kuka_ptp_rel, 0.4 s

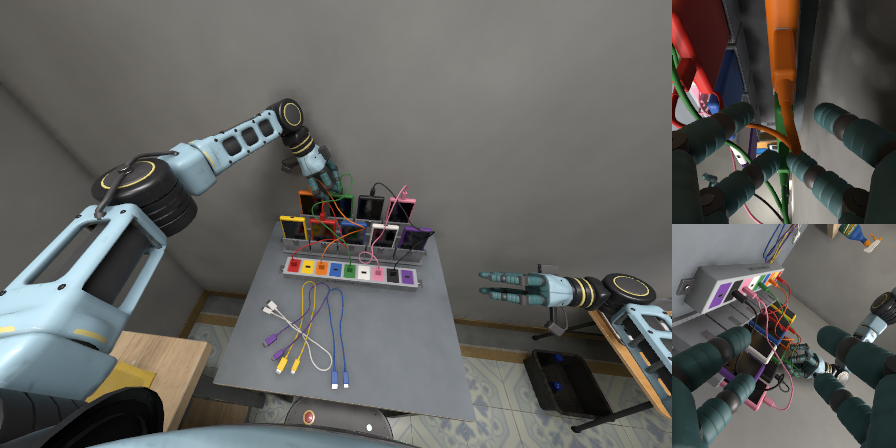R joints -1 54 1 80 132 -92 -134, 409 -309 150, 9 97 -21, -58 22 78, 41, tips 19 -29 131, 19 29 131, -19 29 131, -19 -29 131. L joints 88 21 -86 49 112 -77 -155, 622 82 215, 1 -49 -87, 100 -1 1, 38, tips 19 27 131, 19 -27 131, -19 -9 130, -19 9 130. Torso joints 743. Base. Camera 131 9 622, 66 8 -75, 13 -99 0

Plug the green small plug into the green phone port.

R: PTP_REL {A1 0.20, A2 -0.04, A3 -0.13, A4 -0.14, A5 -0.05, A6 -0.03, A7 0.03}
R: GRIP(41.3)
L: PTP_REL {A1 -0.68, A2 1.61, A3 0.00, A4 3.03, A5 -0.73, A6 2.26, A7 3.53}
L: GRIP(37.3)
